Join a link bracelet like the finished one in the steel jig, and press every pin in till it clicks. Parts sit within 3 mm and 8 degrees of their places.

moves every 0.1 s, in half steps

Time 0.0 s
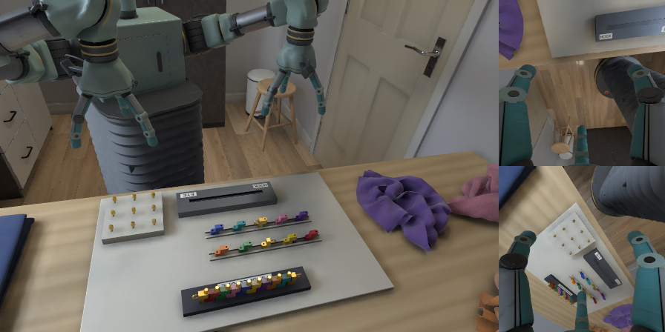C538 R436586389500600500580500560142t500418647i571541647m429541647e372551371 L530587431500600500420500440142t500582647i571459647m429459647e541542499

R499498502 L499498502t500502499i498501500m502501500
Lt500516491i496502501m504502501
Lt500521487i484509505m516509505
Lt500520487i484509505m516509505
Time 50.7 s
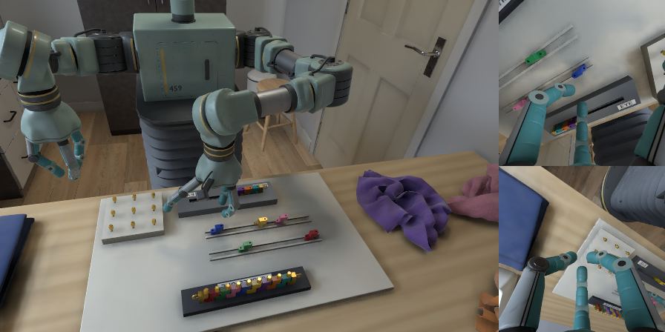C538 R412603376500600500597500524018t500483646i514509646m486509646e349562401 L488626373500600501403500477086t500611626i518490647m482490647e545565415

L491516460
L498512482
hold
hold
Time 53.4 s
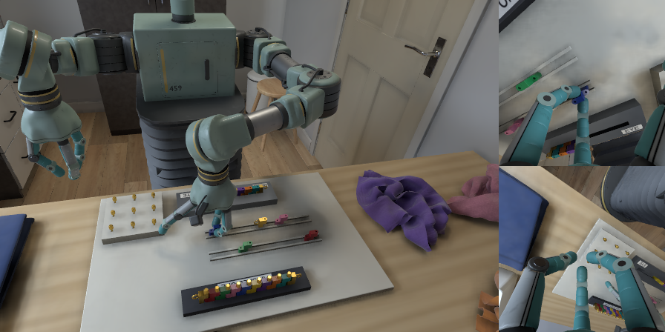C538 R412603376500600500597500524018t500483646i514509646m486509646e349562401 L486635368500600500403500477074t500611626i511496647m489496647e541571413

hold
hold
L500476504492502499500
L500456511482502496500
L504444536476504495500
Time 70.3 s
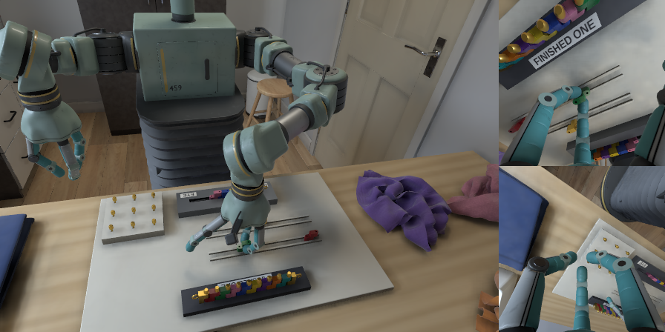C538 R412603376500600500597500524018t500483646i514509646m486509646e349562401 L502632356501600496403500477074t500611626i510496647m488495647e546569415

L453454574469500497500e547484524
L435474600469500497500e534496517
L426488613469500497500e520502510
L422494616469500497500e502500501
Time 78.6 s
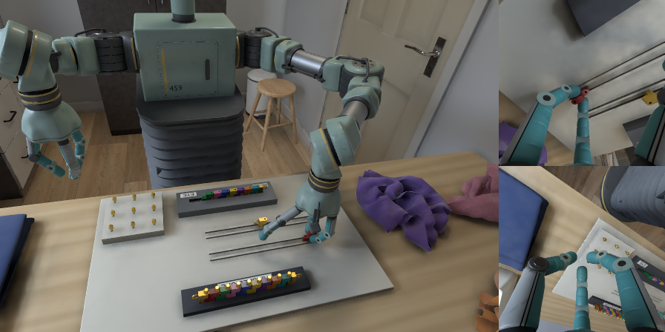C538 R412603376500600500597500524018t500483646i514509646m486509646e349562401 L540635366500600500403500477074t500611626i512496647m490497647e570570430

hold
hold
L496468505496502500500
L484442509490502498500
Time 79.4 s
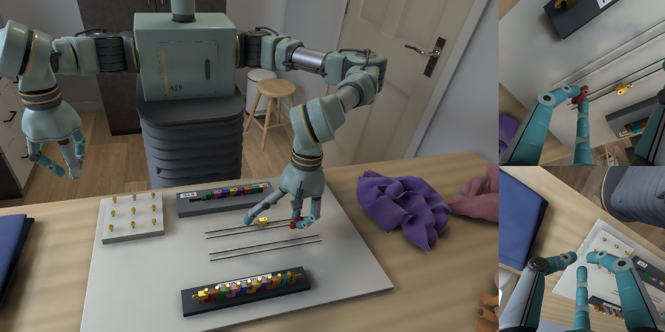C538 R412603376500600500597500524018t500483646i514509646m486509646e349562401 L529627370502600492402500478074t500611626i512496647m490497647e570565431

L358494554484502496500
L358498554484502496500e449506460
L358498556484502496500e436508453
L358500556486500497500
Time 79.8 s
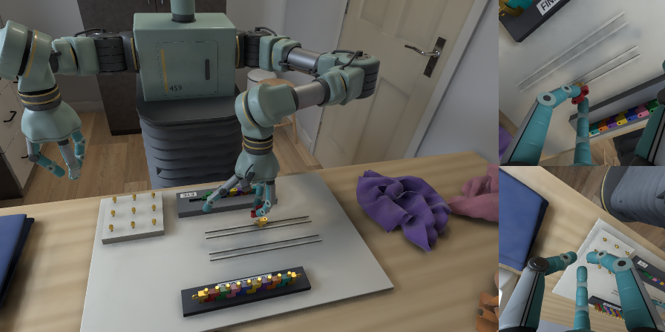C538 R412603376500600500597500524018t500483646i514509646m486509646e349562401 L507627377504599484402501479074t500611626i512496647m490497647e563565425

L358498556486500497500
L358500554485502499500
L369498549
L384500547
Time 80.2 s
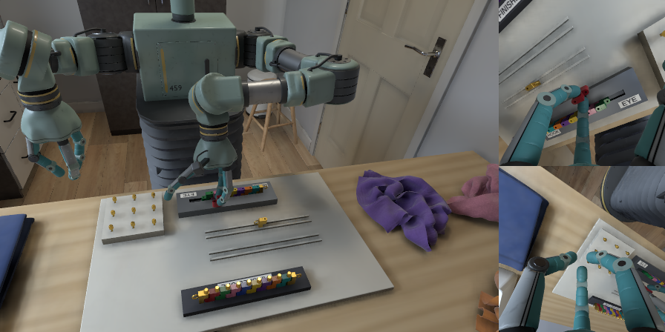C538 R412603376500600500597500524018t500483646i514509646m486509646e349562401 L484627385506597476402501480074t500611626i512496647m490497647e549565416

L422508543
L457516540
L486518531
L499512521
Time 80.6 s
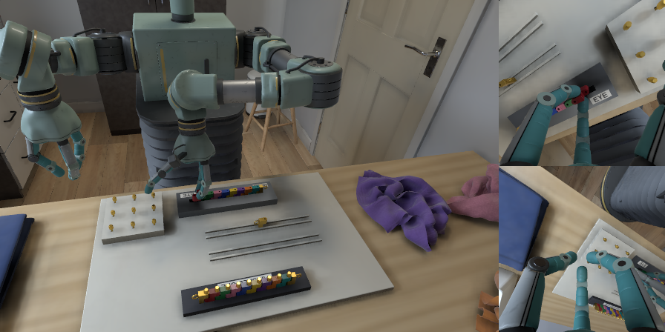C538 R412603376500600500597500524018t500483646i514509646m486509646e349562401 L474629391506597476402501480074t500611626i512496647m490497647e540566413

L502506511
hold
L500500504
hold
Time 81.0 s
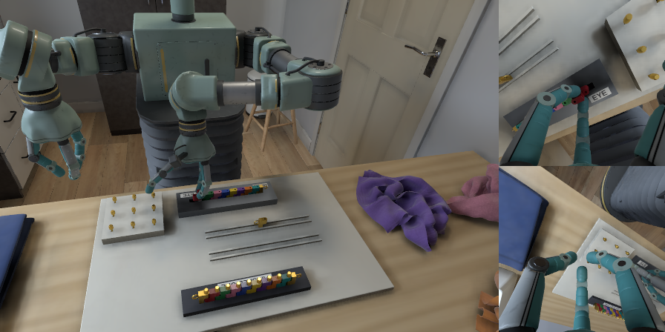C538 R412603376500600500597500524018t500483646i514509646m486509646e349562401 L474630392505597476402500480074t500611626i512496647m490497647e541567413

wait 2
L501498503501498498500
L500500504
L500504506503498499500
L501506509
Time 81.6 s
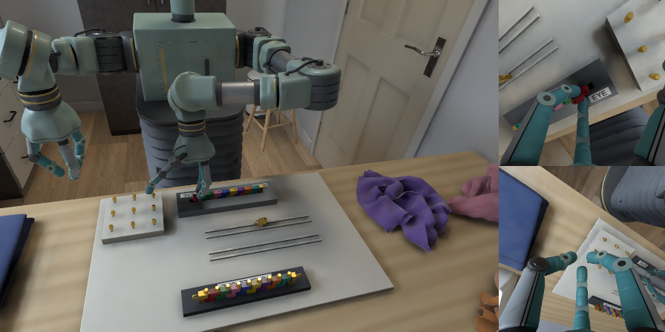C538 R412603376500600500597500524018t500483646i514509646m486509646e349562401 L474630392506597476402501479074t500611626i512496647m490497647e540567413

L500506504514498503500
L503504497523500507500
L503504491531500507500
L503504491533500508500
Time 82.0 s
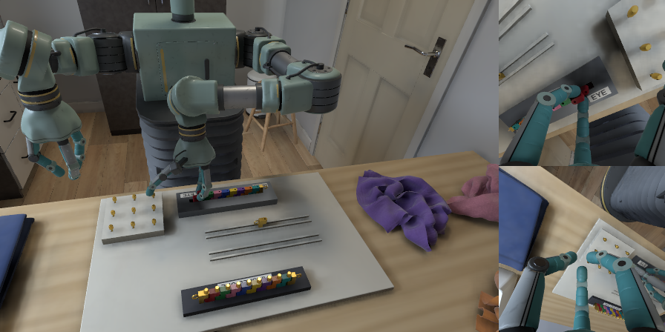C538 R412603376500600500597500524018t500483646i514509646m486509646e349562401 L474632392504599486402501479074t500611626i512496647m490497647e541569413

L502502494525500507500
hold
hold
hold
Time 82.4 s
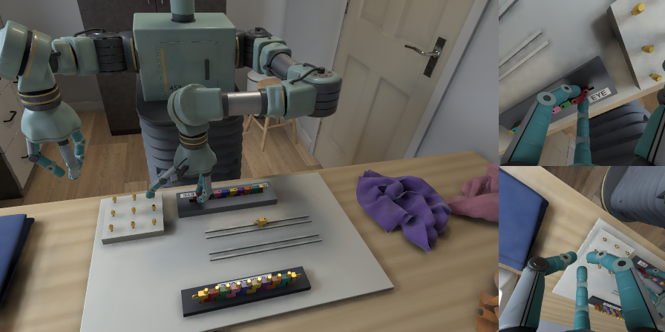C538 R412603376500600500597500524018t500483646i514509646m486509646e349562401 L474632392501600497402501479074t500611626i512496647m490497647e541570413

hold
Li504497500m496497500
hold
Li504498500m496498500
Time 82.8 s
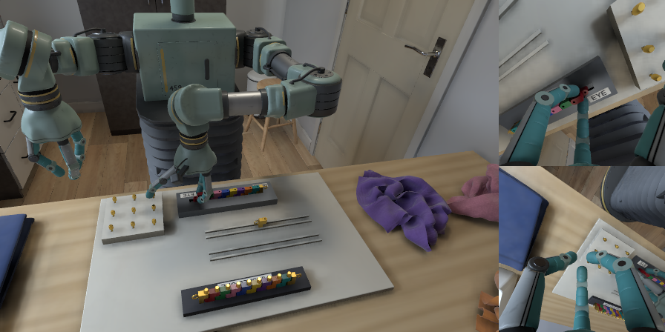C538 R412603376500600500597500524018t500483646i514509646m486509646e349562401 L474632392501600497402501479078t500611626i514494647m488495647e541570413

Li505497500m496498500
Li504497500m496497500
Li502497500m496496500
hold
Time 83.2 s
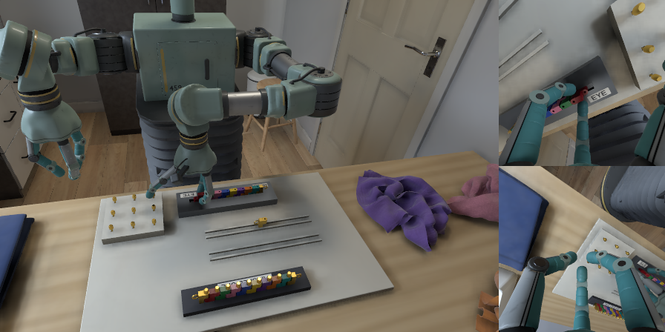C538 R412603376500600500597500524018t500483646i514509646m486509646e349562401 L474632392501600497402501479085t500611626i519491647m483492647e541570413

hold
hold
L511470498e507490503
L524446492500498500500
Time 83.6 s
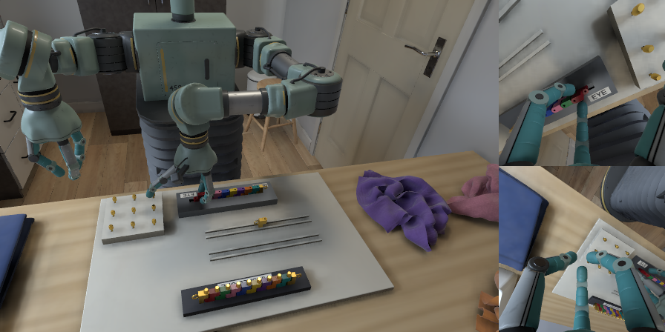C538 R412603376500600500597500524018t500483646i514509646m486509646e349562401 L475631391501600497402501479086t500611626i518490647m482490647e541570413

L561444474502496501500
R501498503 L595464458
L623484445504498501500
L636496440504498501500
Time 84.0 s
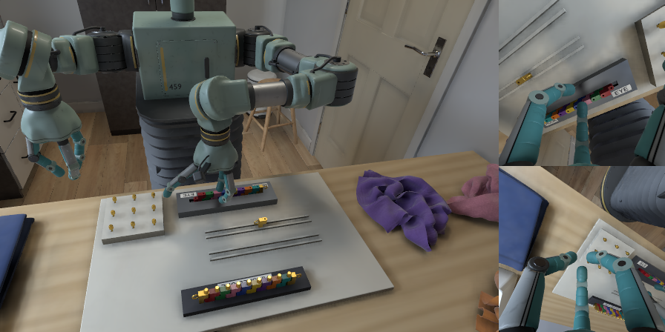C538 R412603376500600500597500524018t500483646i514509646m486509646e349562401 L489625385501600499403500477086t500611626i518490647m482490647e550566417

L636500438
L628502443502496501500
L602510455
L573516470
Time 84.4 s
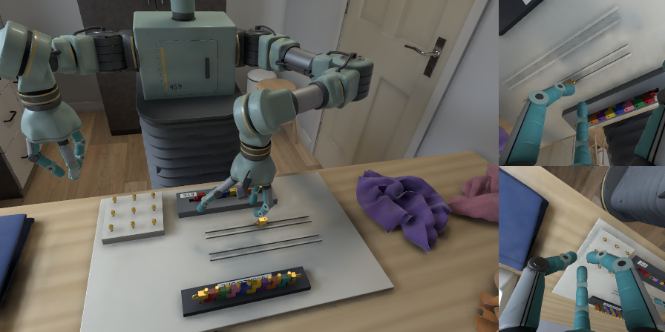C538 R412603376500600500597500524018t500483646i514509646m486509646e349562401 L508626376500600500403500476086t500611626i518490647m482490647e560565422

L542518484
L520512492
hold
hold
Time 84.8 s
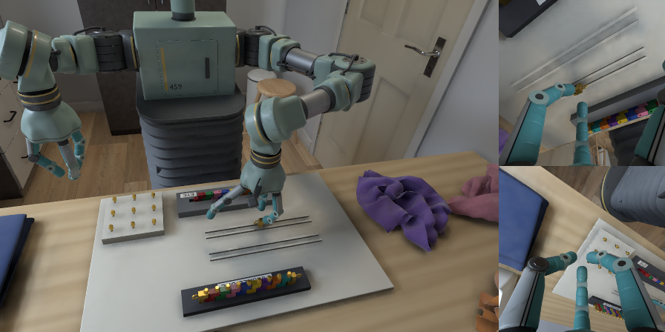C538 R412603376500600500597500524018t500483646i514509646m486509646e348562401 L511628374500600500403500475086t500611626i518490647m482490647e562566423

hold
L503516503
L504532501
L506540502
L504534501
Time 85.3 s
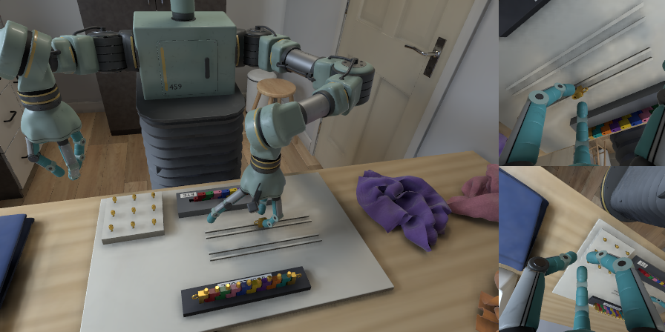C538 R412603376500600500597500524018t500483646i514509646m486509646e349562401 L511632374500600500403500476086t500611626i518490647m482490647e562569423

L504520501
hold
hold
hold
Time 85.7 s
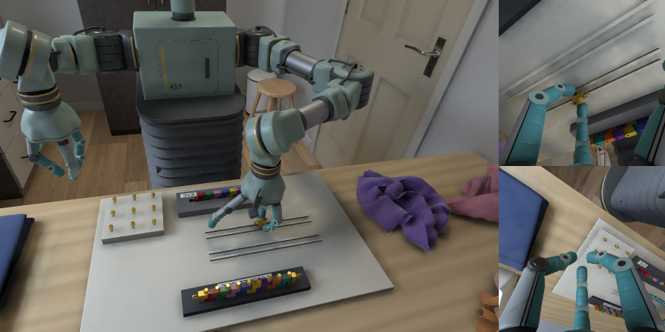C538 R412603376500600500597500524018t500483646i514509646m486509646e349562401 L512635374500600500403500475086t500611626i518490647m482490647e562570423

hold
Li495502500m505502500
hold
Li495503500
Li494503499m505503500
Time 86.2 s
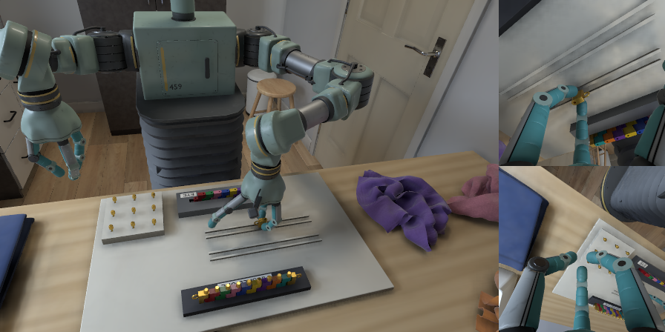C538 R412603376500600500597500524018t500483646i514509646m486509646e349562401 L512635374500600500403500475080t500611626i514492647m486492647e562570423

Li494504498m506503499
Li493504498m506504499
Li493504498m507504498
Li493502498m508503497
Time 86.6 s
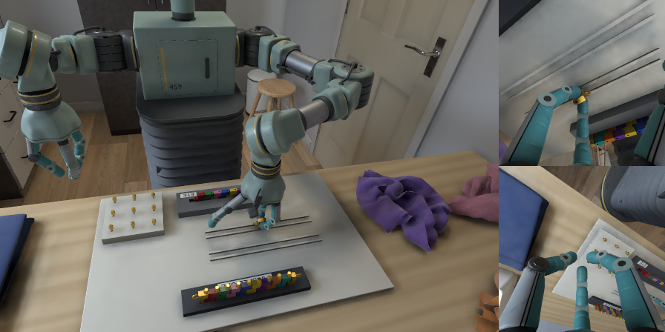C538 R412603376500600500597500524018t500483646i514509646m486509646e349562401 L512635374500600500403500475075t500611626i510496647m488495648e562570423

hold
Lm508501497
hold
hold
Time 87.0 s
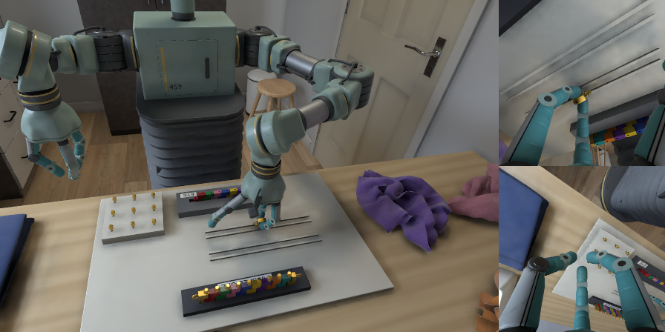C538 R412603376500600500597500524018t500483646i514509646m486509646e349562401 L512635374500600500403500475074t500611626i510496647m488495648e562570423

L496470505492500504500
L486446508485500505500e515488512
L453440519479500505500
L415456534477500504500
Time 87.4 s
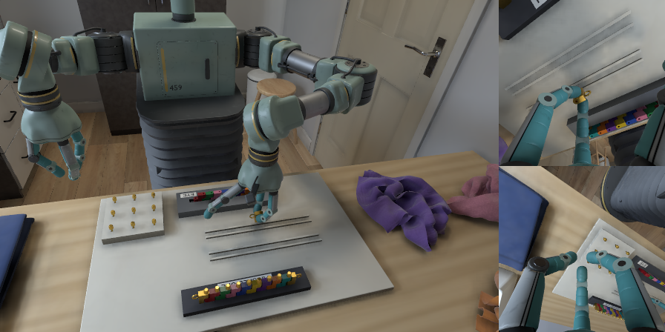C538 R412603376500600500597500524018t500483646i514509646m486509646e349562401 L508629375498600492403497475074t500611626i511496647m488495648e564569425

L383474544475500504500
L369486547474500505500
L364494550474500505500
L364498550476500506500
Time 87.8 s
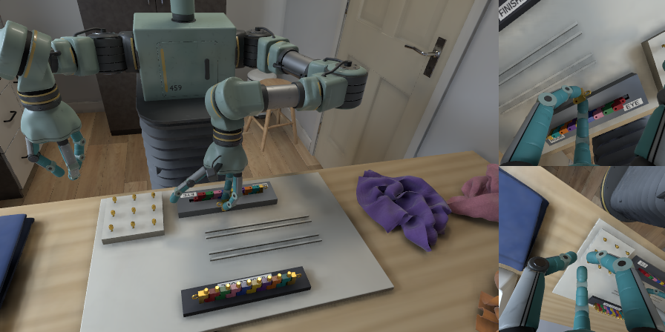C538 R412603376500600500597500524018t500483646i514509646m486509646e349562401 L488626381497598479403491476074t500611626i511496647m488495648e557569420

L373498549
L388500543
L423508540
L458516538
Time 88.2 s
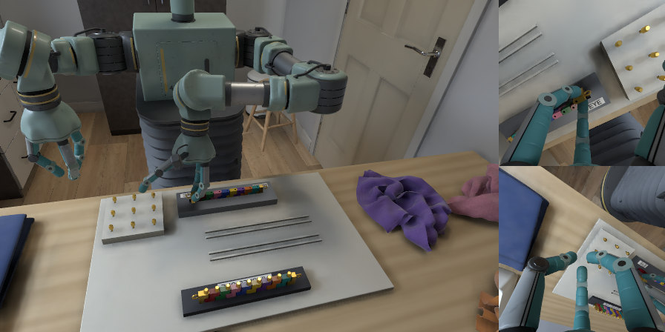C538 R412603376500600500597500524018t500483646i514509646m486509646e349562401 L471627387495596474403489477074t500611626i511496647m488495648e544569414

L486518531
L498514523
L501506513
hold
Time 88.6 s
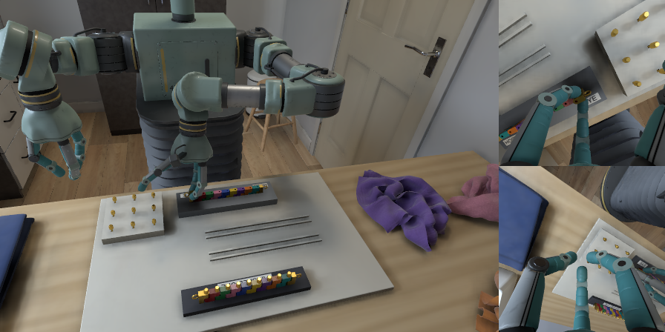C538 R412603376500600500597500524018t500483646i514509646m486509646e349562401 L470630391495596474403489477074t500611626i511496647m488495648e543571413

hold
L501498503
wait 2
L501498503498500499500
L502500505498498495500
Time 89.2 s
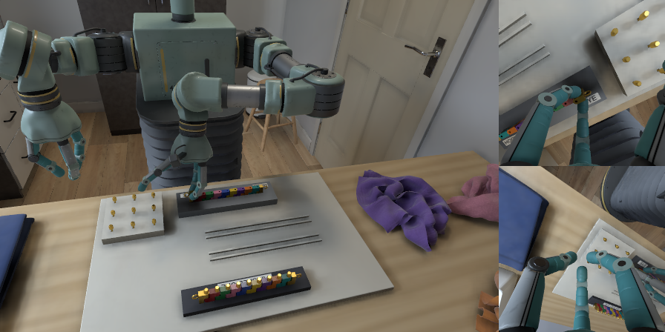C538 R412603376500600500597500524018t500483646i514509646m486509646e349562401 L470630391495596474403489477074t500611626i511496647m488495648e543571413

L502502507498496493500
L501504509
L500504506506498500500
L502504501518500504500e502524501
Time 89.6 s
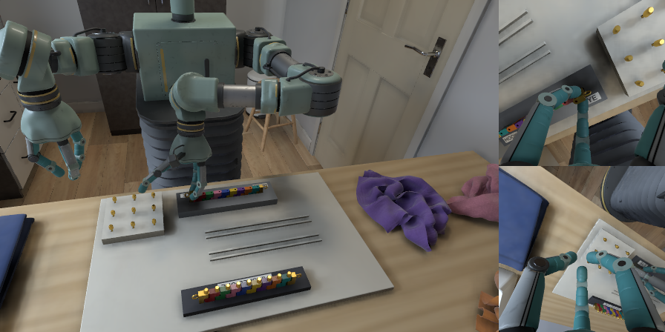C538 R412603376500600500597500524018t500483646i514509646m486509646e349562401 L470631391498596474403492475074t500611626i511496647m488495648e541570413

L503504493530500507500
L503506491533500508500
L503504491530500507500
hold
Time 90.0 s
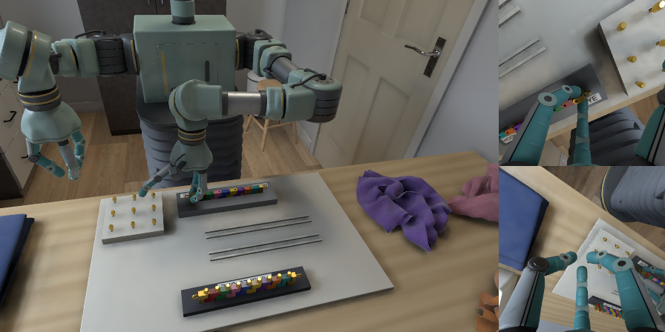C538 R412603376500600500597500524018t500483646i514509646m486509646e349562401 L470632390495599489404492474074t500611626i511496647m488495648e542574413

L501500498509500503500
hold
L501498503
hold
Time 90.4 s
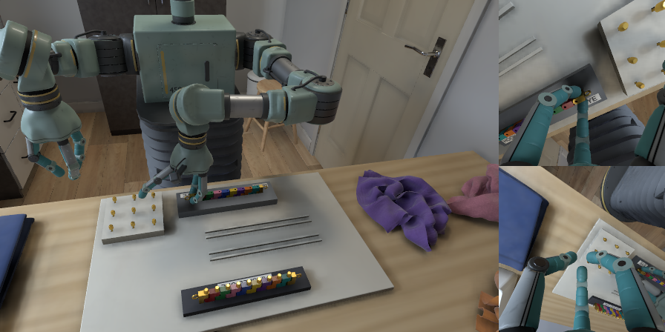C538 R412603376500600500597500524018t500483646i514509646m486509646e349562401 L470632390493600493404492474074t500611626i511496647m488495648e542575413

hold
hold
Li504497500m496497500
hold
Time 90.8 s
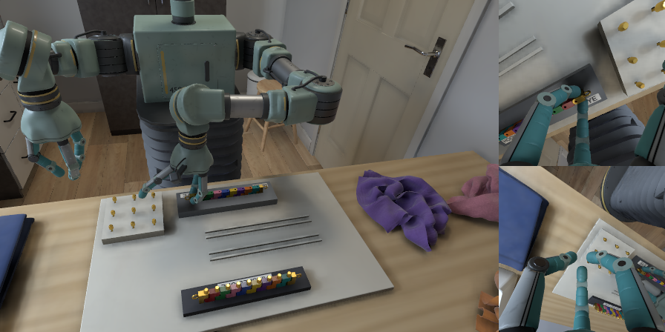C538 R412603376500600500597500524018t500483646i514509646m486509646e349562401 L470632390493600493404492474077t500611626i512495647m487494647e542575413

Li504497500m496498500
Li504497499m496498499
Li504497500m496497500
Li504497500
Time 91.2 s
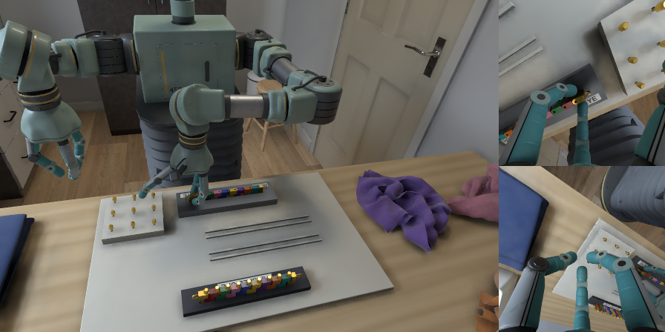C538 R412603376500600500597500524018t500483646i514509646m486509646e349562401 L470632390493600493404492474084t500611626i517491647m482491647e542575413

Li502498500m499498500
hold
hold
L503464503501500498500
L513434505
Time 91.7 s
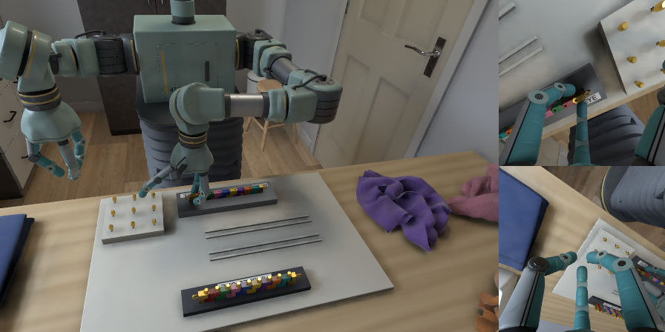C538 R412603376500600500597500524018t500483646i514509646m486509646e349562401 L470630390494600494404492474086t500611626i518490646m482490647e542575413

L544418512501502498500
L583424523503502499500
L617440531503502497500
L637454534
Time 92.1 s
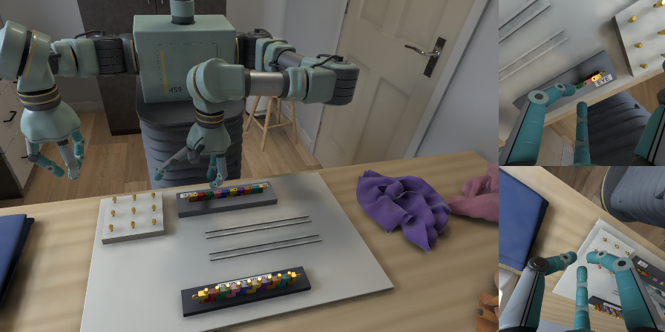C538 R412603376500600500597500524018t500483646i514509646m486509646e349562401 L483619393495600495404494474086t500611626i518490646m482490647e550566417

L642464536503500497500
L644470537503502497500
L644470537503502497500e606488587
L644472539503502497500e600488593
